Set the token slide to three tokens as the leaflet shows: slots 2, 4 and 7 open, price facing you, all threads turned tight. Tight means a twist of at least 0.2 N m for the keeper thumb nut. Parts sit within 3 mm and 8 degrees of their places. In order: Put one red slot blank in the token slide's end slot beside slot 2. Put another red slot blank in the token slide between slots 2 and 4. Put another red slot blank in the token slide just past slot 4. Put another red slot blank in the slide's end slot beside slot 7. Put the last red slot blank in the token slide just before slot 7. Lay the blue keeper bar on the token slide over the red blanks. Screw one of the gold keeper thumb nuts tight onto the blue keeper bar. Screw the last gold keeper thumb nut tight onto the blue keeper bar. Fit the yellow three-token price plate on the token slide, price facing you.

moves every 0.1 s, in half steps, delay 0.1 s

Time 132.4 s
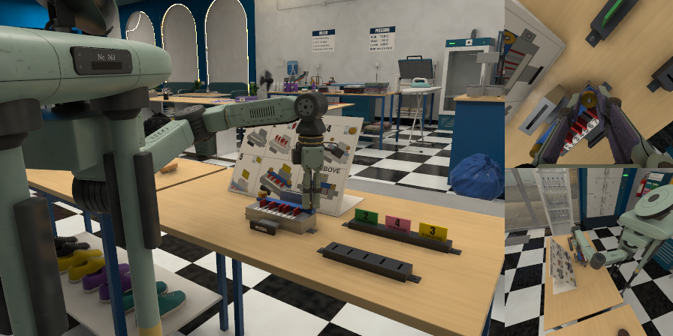C514 R535582485500600500495500400025e456536525

R498500502500606500500e498490498
R500500502502604500500
R500500502500584500500
R498500502500546500500
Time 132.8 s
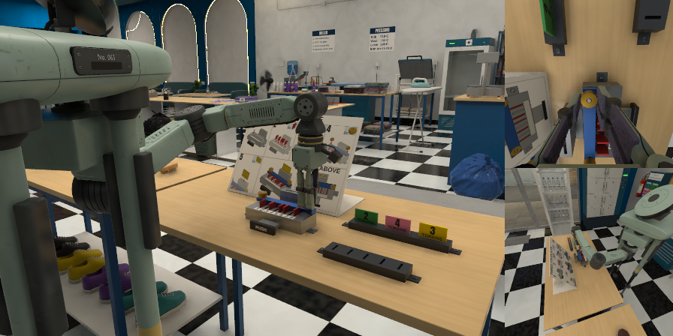C514 R535581485500600500429500429025e456536525

hold
hold
R500500502500502500510
hold
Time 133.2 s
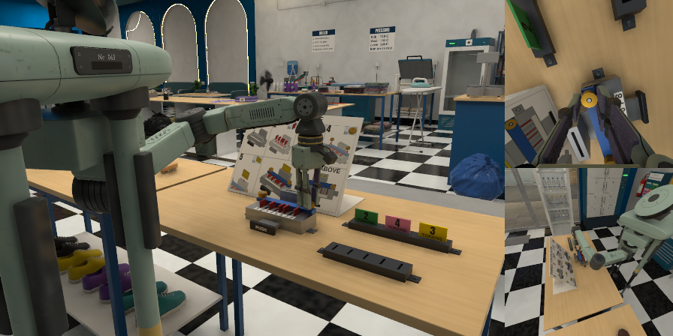C514 R535581485500600500417500444025e456537526

hold
hold
hold
hold
